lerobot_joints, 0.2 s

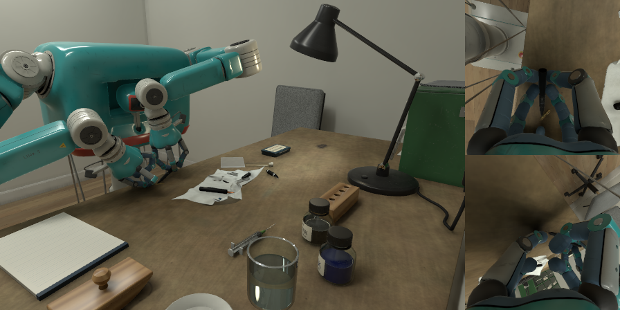R joints 32 52 -39 136 75 -71 -22, 300 -110 15, -4 63 -78, -5 78 63, 6, tips 0 0 123, 19 0 91, 0 20 91, -19 0 91. L joints 102 11 -88 104 -83 88 168, 283 -12 29, -1 26 -96, 55 81 22, 15, tips 0 14 122, 14 0 122, 0 -14 122, -14 0 122. Torso joints 313. Camera 930 -500 315, -63 72 -31, 75 66 -1
{"right_j1.pos": 31.8, "right_j2.pos": 52.0, "right_j3.pos": -39.3, "right_j4.pos": 136.2, "right_j5.pos": 75.1, "right_j6.pos": -70.8, "right_j7.pos": -22.2, "right_grip.pos": 5, "right_thumb_x.pos": 0.0, "right_thumb_y.pos": -0.1, "right_thumb_z.pos": 123.2, "right_index_x.pos": 18.9, "right_index_y.pos": 0.0, "right_index_z.pos": 91.4, "right_middle_x.pos": 0.0, "right_middle_y.pos": 19.8, "right_middle_z.pos": 91.3, "right_ring_x.pos": -19.4, "right_ring_y.pos": 0.0, "right_ring_z.pos": 90.7, "left_j1.pos": 101.7, "left_j2.pos": 11.3, "left_j3.pos": -88.1, "left_j4.pos": 104.1, "left_j5.pos": -83.3, "left_j6.pos": 87.6, "left_j7.pos": 168.3, "left_grip.pos": 12, "left_thumb_x.pos": 0.0, "left_thumb_y.pos": 14.1, "left_thumb_z.pos": 122.0, "left_index_x.pos": 13.7, "left_index_y.pos": 0.0, "left_index_z.pos": 121.7, "left_middle_x.pos": 0.0, "left_middle_y.pos": -14.0, "left_middle_z.pos": 121.7, "left_ring_x.pos": -13.8, "left_ring_y.pos": 0.0, "left_ring_z.pos": 121.7, "t1.pos": 312.9}

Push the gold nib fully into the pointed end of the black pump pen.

{"right_j1.pos": 31.8, "right_j2.pos": 52.0, "right_j3.pos": -39.3, "right_j4.pos": 136.1, "right_j5.pos": 75.2, "right_j6.pos": -70.8, "right_j7.pos": -22.3, "right_grip.pos": 5, "right_thumb_x.pos": 0.0, "right_thumb_y.pos": -0.2, "right_thumb_z.pos": 123.3, "right_index_x.pos": 18.9, "right_index_y.pos": 0.0, "right_index_z.pos": 91.2, "right_middle_x.pos": 0.0, "right_middle_y.pos": 19.8, "right_middle_z.pos": 91.4, "right_ring_x.pos": -19.0, "right_ring_y.pos": 0.0, "right_ring_z.pos": 91.3, "left_j1.pos": 101.9, "left_j2.pos": 11.4, "left_j3.pos": -87.9, "left_j4.pos": 104.1, "left_j5.pos": -83.2, "left_j6.pos": 87.8, "left_j7.pos": 167.7, "left_grip.pos": 0, "left_thumb_x.pos": 0.0, "left_thumb_y.pos": 9.1, "left_thumb_z.pos": 119.6, "left_index_x.pos": 7.9, "left_index_y.pos": -1.0, "left_index_z.pos": 118.9, "left_middle_x.pos": 1.0, "left_middle_y.pos": -8.1, "left_middle_z.pos": 118.7, "left_ring_x.pos": -7.7, "left_ring_y.pos": -1.0, "left_ring_z.pos": 118.8, "t1.pos": 312.9}
